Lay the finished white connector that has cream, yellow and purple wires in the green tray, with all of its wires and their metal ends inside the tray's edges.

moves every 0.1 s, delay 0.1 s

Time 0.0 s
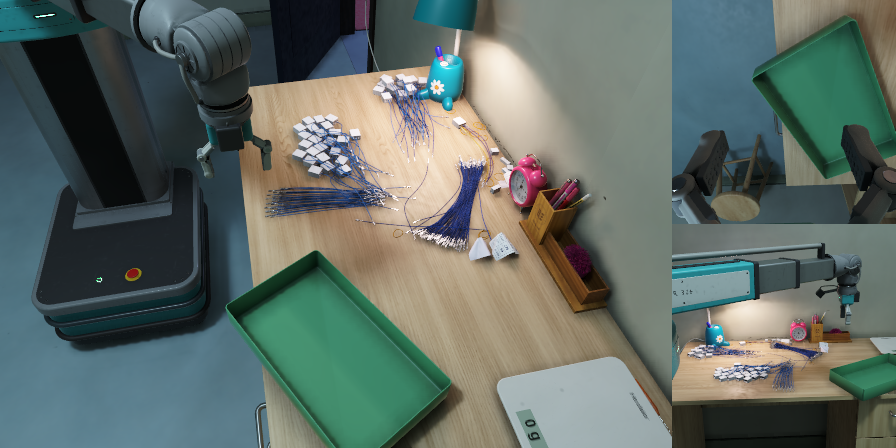C547 R467618387500600499598500520070e448570403

hold
R501500501500498499500
R504500504499496499500
R508500508498491498500
R513499513497485496500
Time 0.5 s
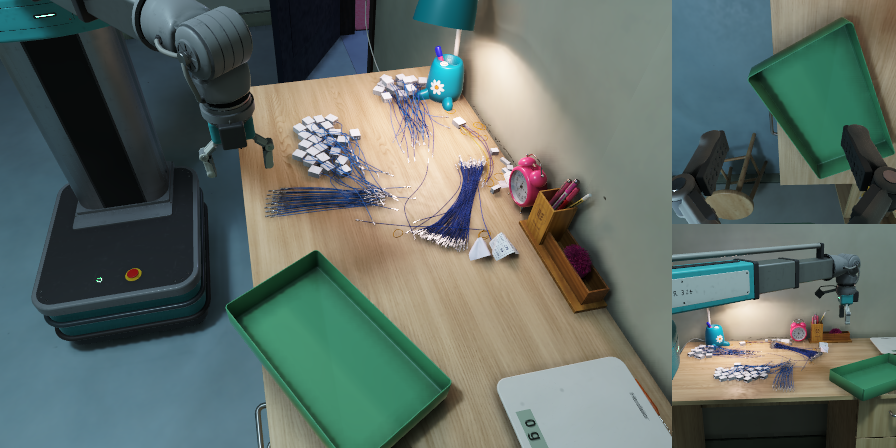C547 R469618388501600498597499525070e448570404

R519499518495479494500
R525498523493473493500
R528497526492470493500
R528497527490469493500
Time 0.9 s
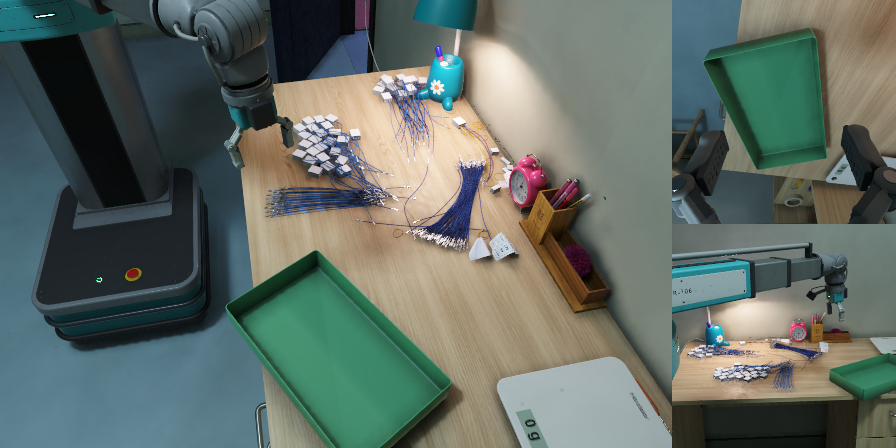C547 R478618397512599493582495557070e451570413

R528496527489469493500
R528495527488470494500
R528495526488470496500
R528495526488470498500
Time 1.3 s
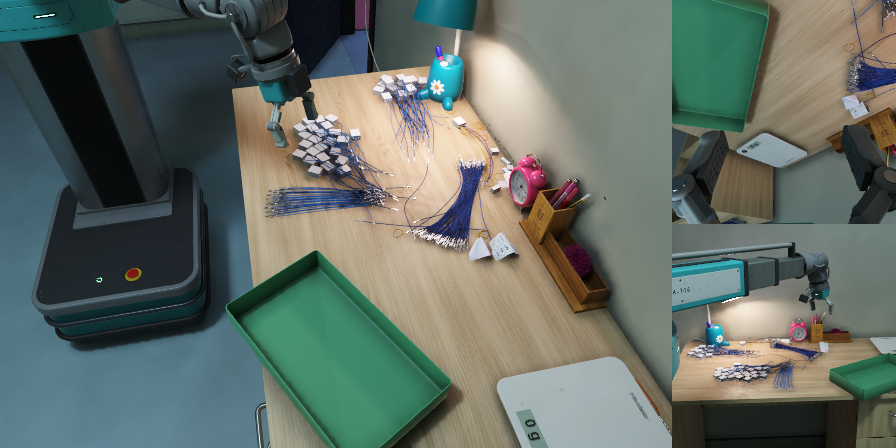C547 R490616409526595485547501588069e454570427

R529495527487470499500
R529495528487470500500
R528496528487470501500
R529497528487470502500
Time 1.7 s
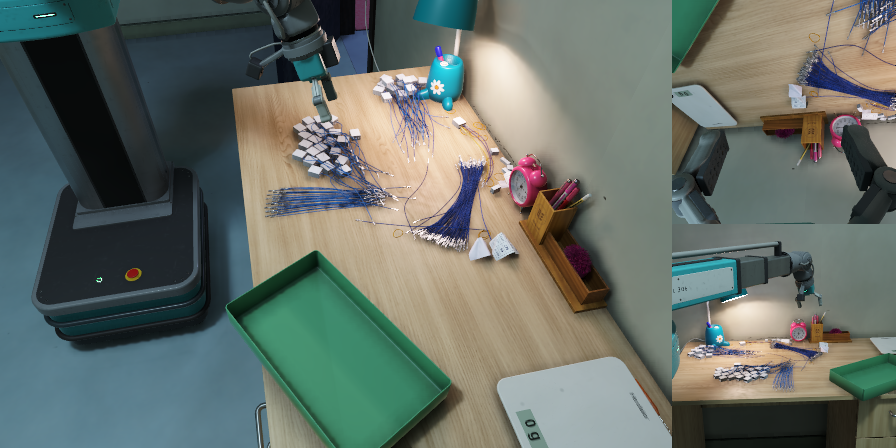C547 R502614421535592481503519598069e461570440

R529497528487470504500
R529498528487470505500
R529498528487470505500
R529499528487470505500
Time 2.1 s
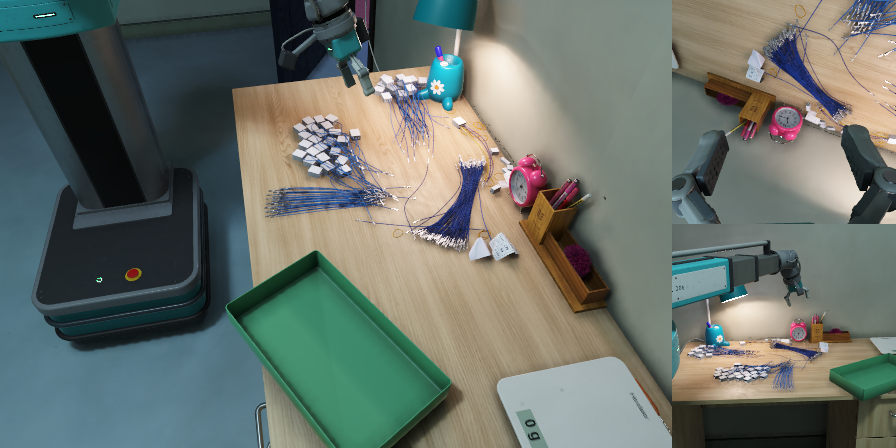C547 R514614434539590479459537583069e470570451

R529498528486471505500
R529497528485471504500
R529496528484471503500
R528494527483472503500
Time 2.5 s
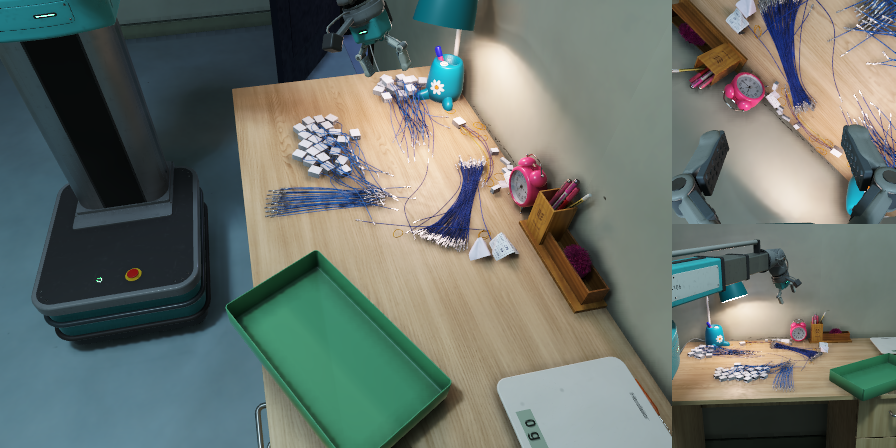C547 R527612447542588477426548548069e480570463

R528493526482473502500
R528491526480474501500
R528490526478475500500
R527488526477476500500
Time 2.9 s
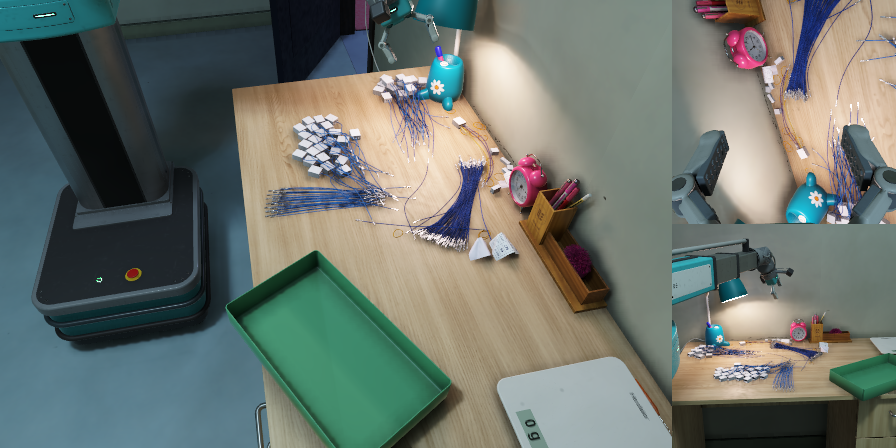C547 R539609459551581471415553500070e488570475

R525487524478479500500
R524487522479481501500
R520488519481484501500
R516490515485488501500
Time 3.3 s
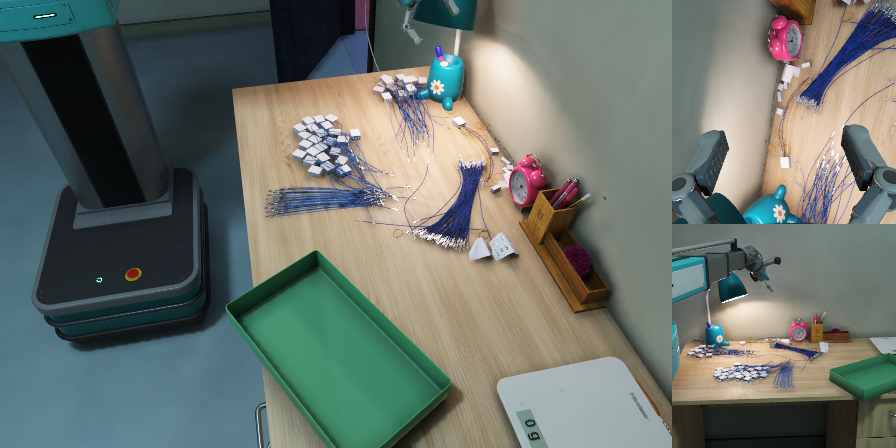C547 R550604470561570463422545457070e494570488

R511492511489491501500
R508495507493494500500
R504497503496497500500
hold
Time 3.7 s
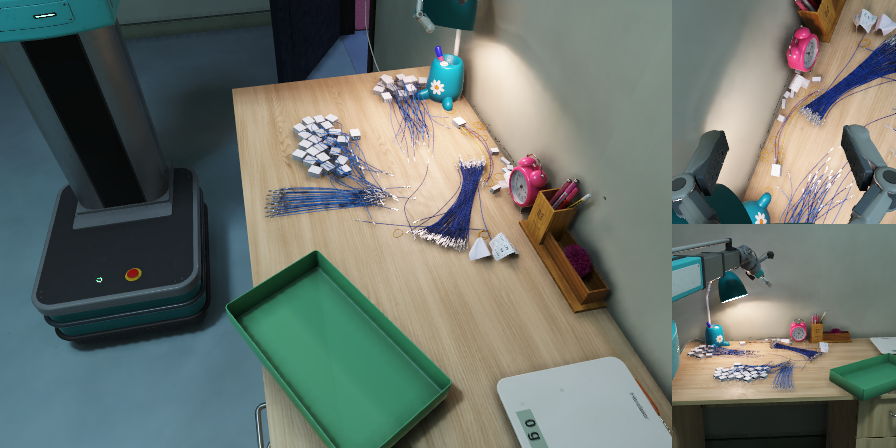C547 R554601474565565460428537442070e497570494

hold
hold
R500501500
R500504500e500503500
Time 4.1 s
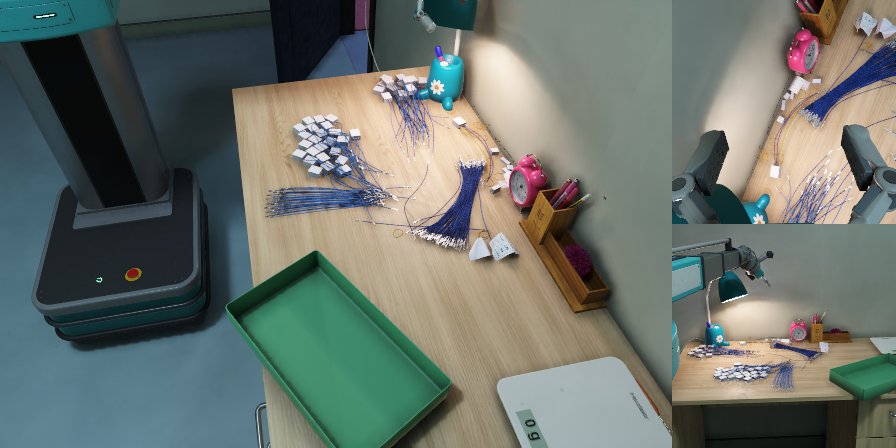C547 R554601474565564460428537441070e497570495

R500508500e500508500
R500513500e500513500
R500516500e500516500
R500520500e500519500
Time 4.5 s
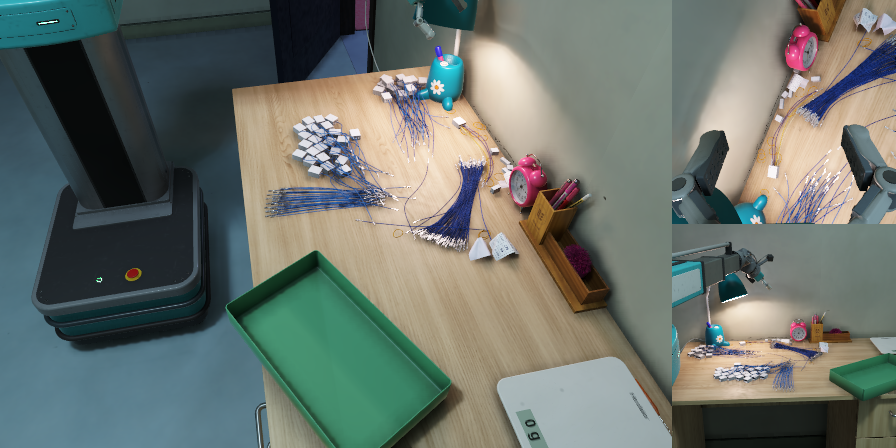C547 R554606474565565460428537441069e497573495

R500524500e501521500
R500527500e502522499
R500527500e502522499
R500526500e501522500
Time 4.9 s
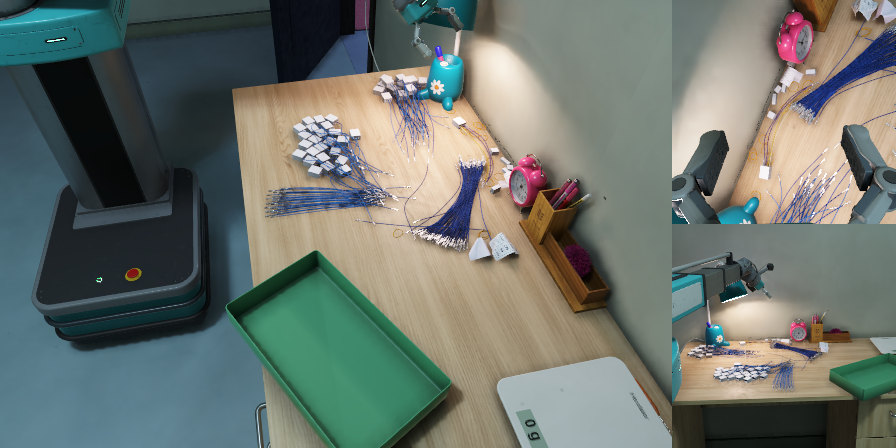C547 R554616474565565461428536441069e497582494

R500526500e501522500
R499526500e500522500
R499527500e500522500
R500526500e501522500
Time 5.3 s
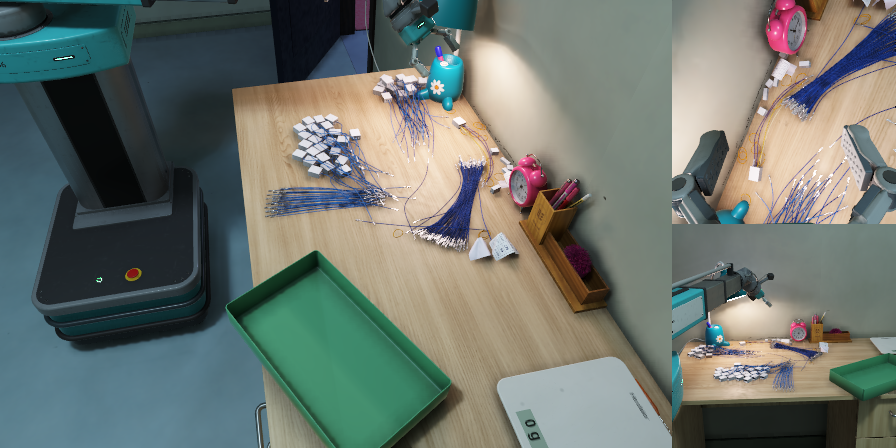C547 R554626474564566461427536442070e497592494

R500526500e501522500
R500526500e500522500
R500526500e501522500
R500526500e501522500
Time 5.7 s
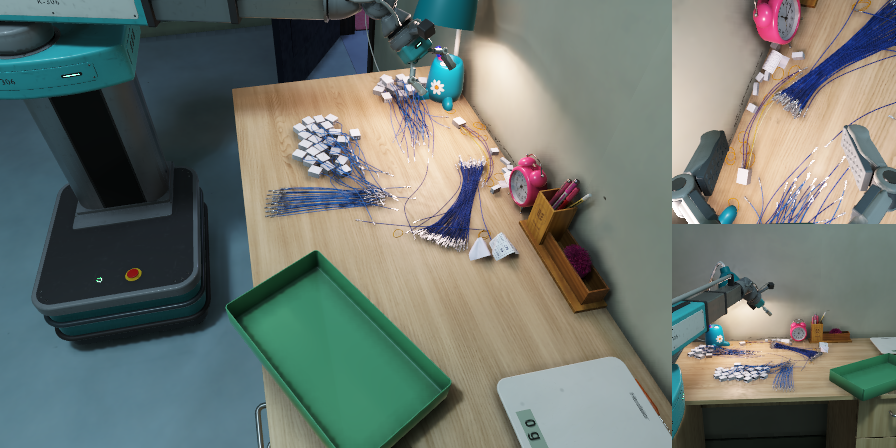C547 R554636474564566461427536442070e497602494

R500526500e500522500
R500526500e500522500
R500526500e500522500
R500525500e500522500
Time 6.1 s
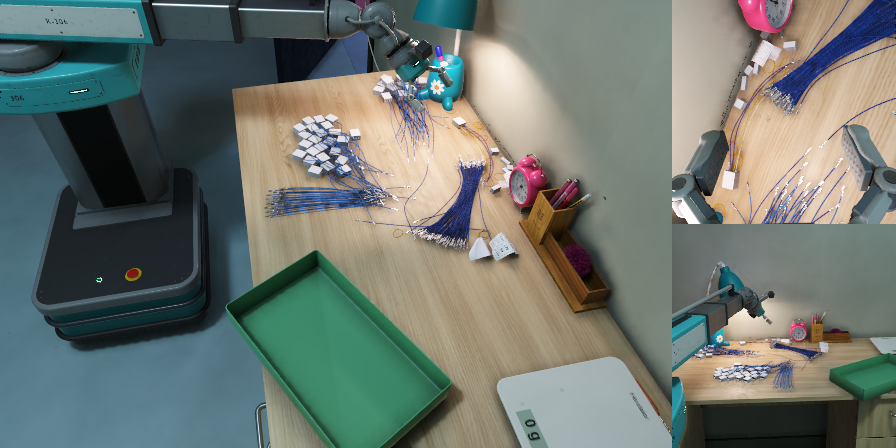C547 R554646474564566461427536442070e497612494

R500525500e500522500
R500526500e500522500
R500526500e501522500
R500526500e500522500
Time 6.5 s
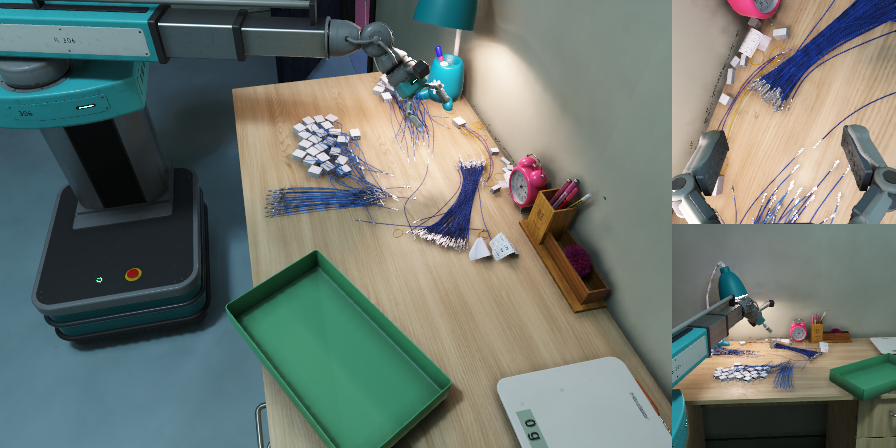C547 R554656474564566461427536442070e497622494

R500525500e500522500
R500526500e500522500
R500526500e500522500
R500525500e500522500
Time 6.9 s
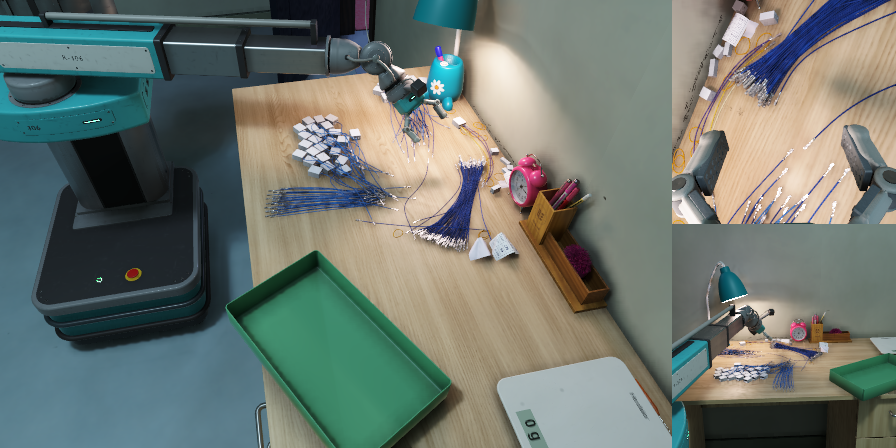C547 R554666474564566461427536442070e497632494

R500523500e499522501
R500519500e498522501
R499514500e498516501
R499508500e499509501
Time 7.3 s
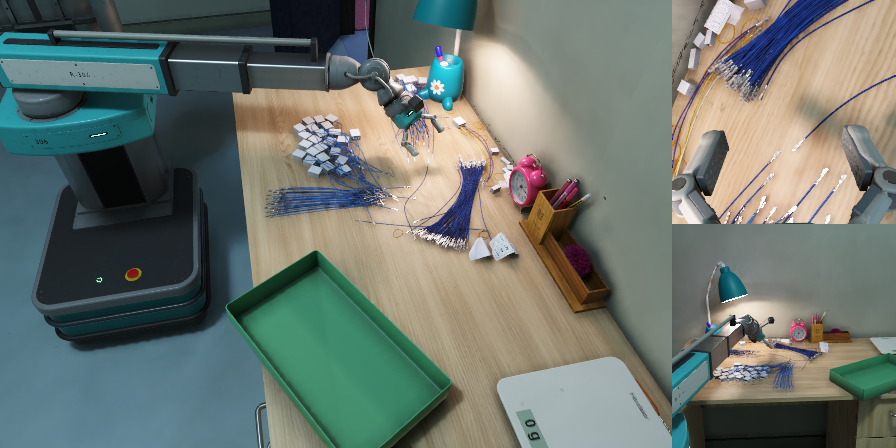C547 R554675474565565460428537441070e497642495

R500503500
hold
hold
hold
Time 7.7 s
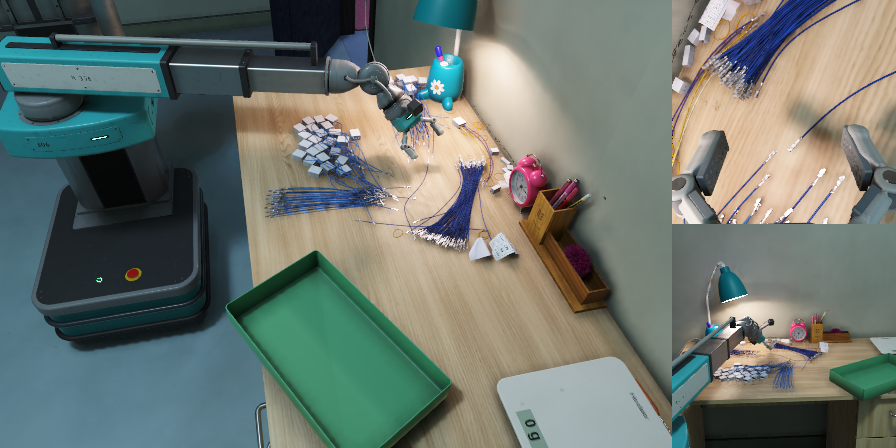C547 R554676474565565460428537441070e497645495

R502500504
R506500510499501501492
R511500519497502502500
R516500526496502502484
